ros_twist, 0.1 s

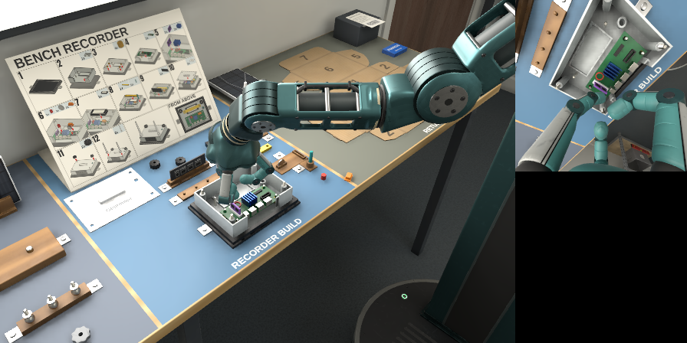R 422 -420 876, -1 0 -100, -5 100 0, 10, tips 0 0 153, 17 10 113, -17 10 112. Base. Camera 846 68 1486, -54 -54 -65, -71 70 1

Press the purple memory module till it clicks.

twist: {linear: {x: 0.000, y: 0.000, z: 0.000}, angular: {x: 0.00, y: 0.00, z: 0.00}}
gripper: {position: 0.010}
thumb: {thumb_x: 0.000, thumb_y: 0.000, thumb_z: 0.000}
index: {index_x: 0.000, index_y: 0.000, index_z: 0.000}
middle: {middle_x: 0.000, middle_y: 0.000, middle_z: 0.000}
cmd_vel: {linear: {x: 0.000, y: 0.000}, angular: {z: 0.00}}
